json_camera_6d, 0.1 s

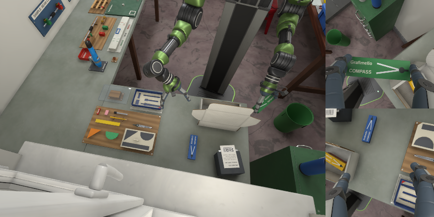R 66 -33 911, 18 72 67, -97 23 2, 126, tips 0 -75 146, 12 74 147, -12 74 147. L 554 -31 915, 30 64 71, -79 58 -19, 126, tips 0 74 146, 12 -68 148, -12 -77 146. Base. Camera 974, -3 -46 -89
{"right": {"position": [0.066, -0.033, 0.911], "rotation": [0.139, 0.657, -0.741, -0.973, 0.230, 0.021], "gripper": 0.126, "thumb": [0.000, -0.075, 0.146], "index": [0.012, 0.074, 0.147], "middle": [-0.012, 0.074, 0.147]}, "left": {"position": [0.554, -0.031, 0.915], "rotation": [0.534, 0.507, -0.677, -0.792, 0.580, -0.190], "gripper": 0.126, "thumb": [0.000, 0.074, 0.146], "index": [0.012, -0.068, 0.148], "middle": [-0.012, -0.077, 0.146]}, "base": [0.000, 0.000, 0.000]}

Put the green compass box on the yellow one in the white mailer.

{"right": {"position": [0.067, -0.034, 0.910], "rotation": [0.138, 0.657, -0.741, -0.973, 0.231, 0.023], "gripper": 0.126, "thumb": [0.000, -0.075, 0.146], "index": [0.012, 0.074, 0.147], "middle": [-0.012, 0.074, 0.147]}, "left": {"position": [0.554, -0.031, 0.915], "rotation": [0.534, 0.506, -0.678, -0.791, 0.581, -0.190], "gripper": 0.114, "thumb": [0.000, 0.061, 0.150], "index": [0.012, -0.069, 0.148], "middle": [-0.012, -0.053, 0.152]}, "base": [-0.010, 0.027, 0.028]}
